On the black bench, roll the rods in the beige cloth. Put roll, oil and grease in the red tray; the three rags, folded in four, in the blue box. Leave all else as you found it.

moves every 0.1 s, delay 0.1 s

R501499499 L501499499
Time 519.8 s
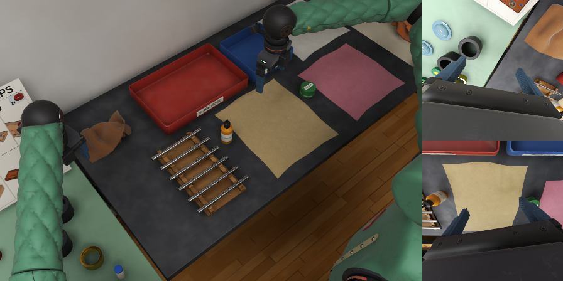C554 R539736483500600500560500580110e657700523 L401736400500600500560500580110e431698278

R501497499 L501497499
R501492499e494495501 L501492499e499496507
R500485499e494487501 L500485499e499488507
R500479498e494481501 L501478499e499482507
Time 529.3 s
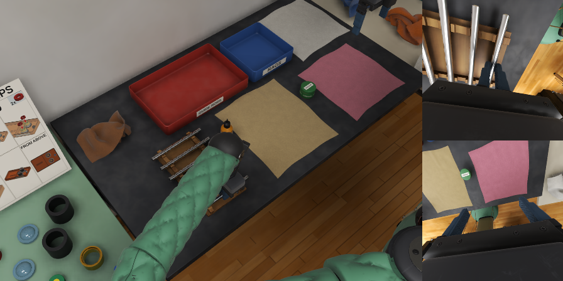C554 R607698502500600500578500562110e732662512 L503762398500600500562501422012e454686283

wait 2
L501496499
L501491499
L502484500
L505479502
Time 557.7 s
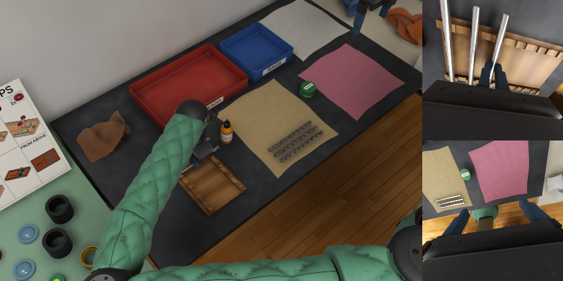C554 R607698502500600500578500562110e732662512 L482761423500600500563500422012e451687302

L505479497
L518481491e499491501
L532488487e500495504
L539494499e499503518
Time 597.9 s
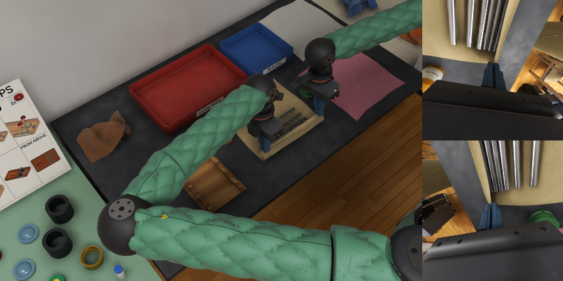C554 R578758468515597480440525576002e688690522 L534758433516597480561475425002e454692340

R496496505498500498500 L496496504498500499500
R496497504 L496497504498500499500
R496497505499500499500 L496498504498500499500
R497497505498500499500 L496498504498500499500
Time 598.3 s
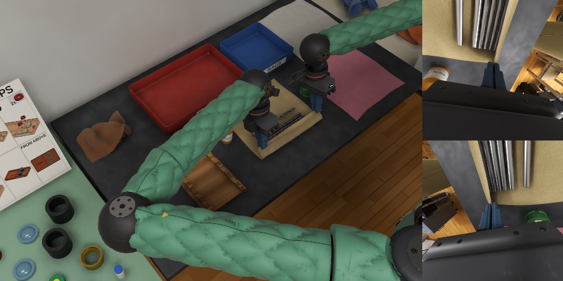C554 R576756471518596478440528575002e686690522 L531757436518596477560471425002e455692342

R496498505498500499500 L496498505499500499500
R496499505499500498500 L496498505499500499500e502500508
R496498505499500498500 L495498505498500499500e502499509
R496498505499500499500 L495498505498500499500
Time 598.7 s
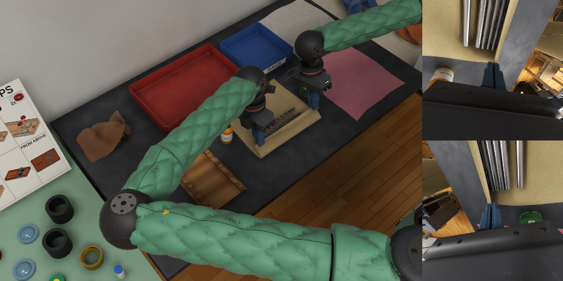C554 R574756473520595475441532574002e684691522 L529756438520595475560468426002e455691344

R497498505499500499500 L496498504499500499500
R497498504 L497498503499500499500
R498498502e493500500 L498498501
R499498501499500499500e493500500 L499498500
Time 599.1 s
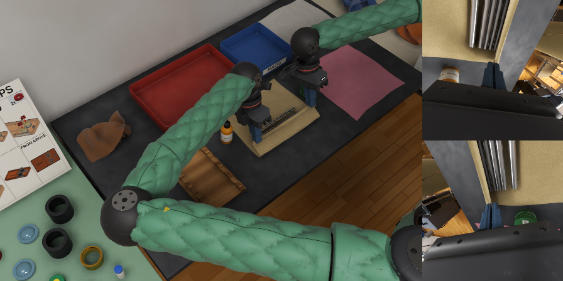C554 R573756475521594474441533574002e683691522 L528756440521594474559466427002e455691345

Re495502500
R501499499500500500500 L500499500
hold
hold
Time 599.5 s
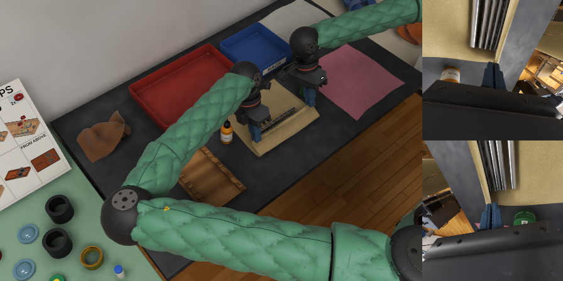C554 R572756476521594473441534574002e682690522 L528756441521594474559466427002e455691345

hold
hold
hold
hold
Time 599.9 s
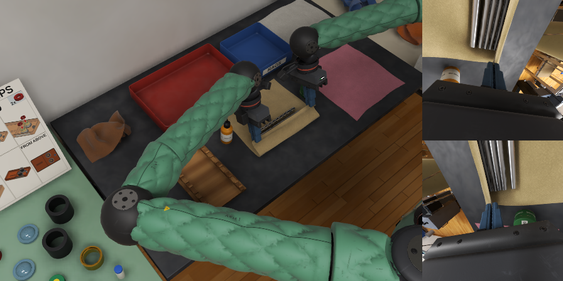C554 R572756476521594473441534574002e682690522 L528756441521594474559466427002e455691345

hold
hold
hold
hold
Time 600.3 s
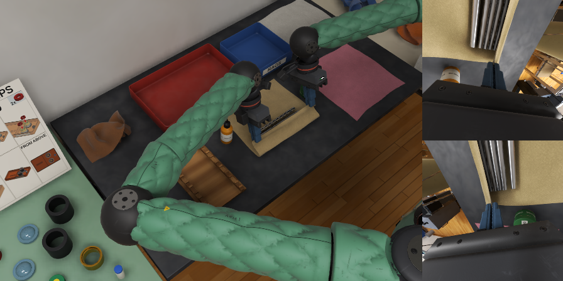C554 R572756476521594473441534574002e682690522 L528756441521594474559466427002e455691345

hold
hold
hold
hold
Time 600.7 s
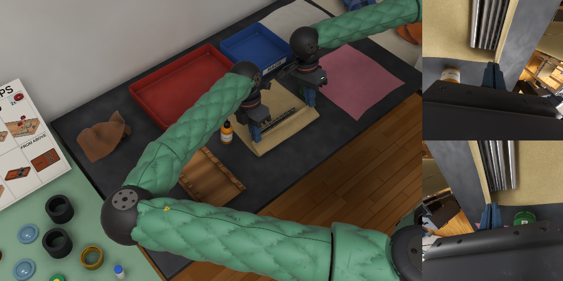C554 R572756476521594473441534574002e682690522 L528756441521594474559466427002e455691345

hold
hold
hold
hold
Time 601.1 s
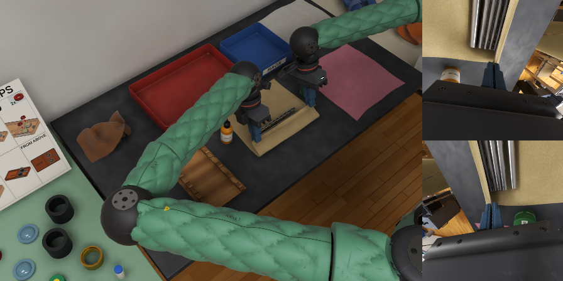C554 R572756476521594473441534574002e682690522 L528756441521594474559466427002e455691345

hold
hold
hold
hold
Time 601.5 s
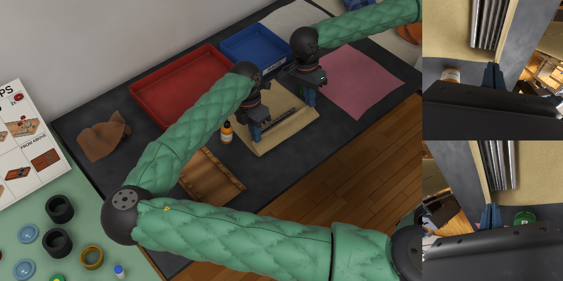C554 R572756476521594473441534574002e682690522 L528756441521594474559466427002e455691345

hold
hold
hold
hold
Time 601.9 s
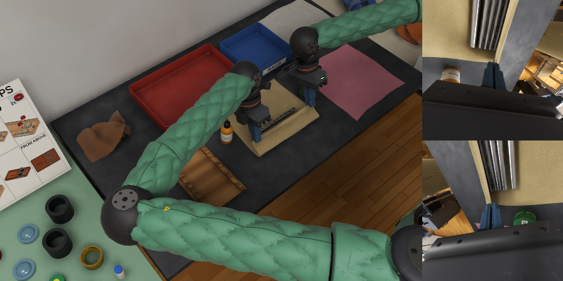C554 R572756476521594473441534574002e682690522 L528756441521594474559466427002e455691345

R500499500 L499499499
R499499501501500500500 L499499500
R498500503502500501500 L498500502501500501500
R497500504502500502500 L496501504502500502500
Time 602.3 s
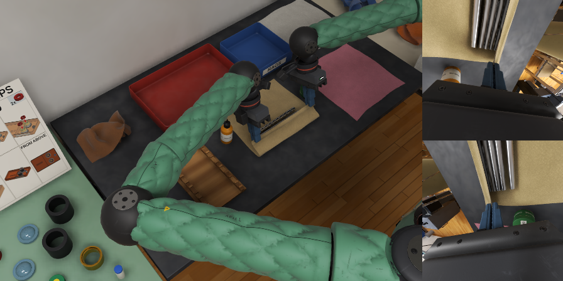C554 R572756476521594474441533574002e682690522 L527756441521594474559466427002e455691345

R496501505502500502500 L495501505503500502500
R495501506503500502500 L495501506503500502500
R495501506503499502500 L495501506503500502500
R495501507503499502500 L494502506503500503500
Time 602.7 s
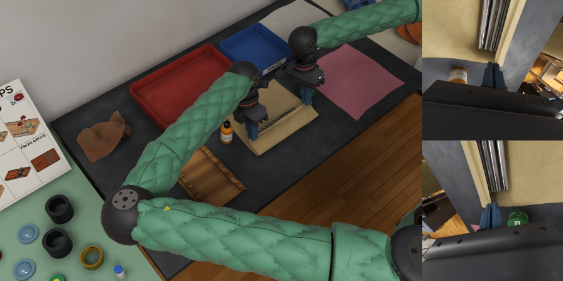C554 R570757479518596477440529575002e682690522 L525757444519596477560471425002e455691345

R495502507503500502500 L494502506502500503500
R496503506503501502500 L495502505502500502500
R496503506503500502500 L496503505503500502500
R496504505503500502500 L496504504503500502500
